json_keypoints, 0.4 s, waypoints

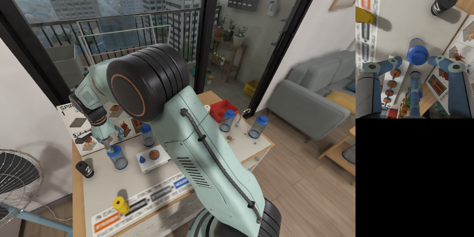R 518 165 203, 0 0 -100, 95 -32 0, 62, tips 0 -39 146, 34 20 146, -34 20 146. Base. Camera 34 161 749, 56 -43 -71, -61 -79 0
{"arm": {"points": [518.0, 165.4, 323.4, 479.2, 178.3, 203.3, 557.0, 151.8, 203.5], "thumb": [0.0, -38.6, 146.5], "index": [33.7, 20.0, 146.0], "middle": [-34.2, 19.8, 146.2]}, "base": [0.0, 0.0, 0.000]}

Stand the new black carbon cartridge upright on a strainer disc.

{"arm": {"points": [573.7, 310.2, 287.4, 535.4, 323.8, 167.2, 613.2, 297.3, 167.5], "thumb": [0.0, -38.4, 146.5], "index": [33.8, 19.9, 145.9], "middle": [-34.3, 19.9, 146.1]}, "base": [-0.3, 0.0, 0.000]}
